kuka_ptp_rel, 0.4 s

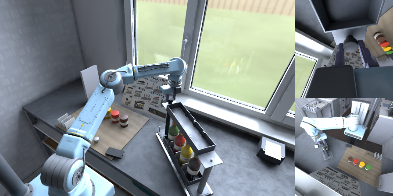R joints -17 65 -83 65 26 116 39, 669 -139 315, 0 0 -100, -82 58 0, 32. Torso joints 587. Base. Camera -81 -438 886, 69 43 -58, 54 -84 1

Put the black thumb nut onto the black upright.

PTP_REL {A1 -0.30, A2 7.00, A3 -13.50, A4 2.99, A5 3.01, A6 13.44, A7 34.43}
GRIP(0.0)
SET_torso({t1 1.0})
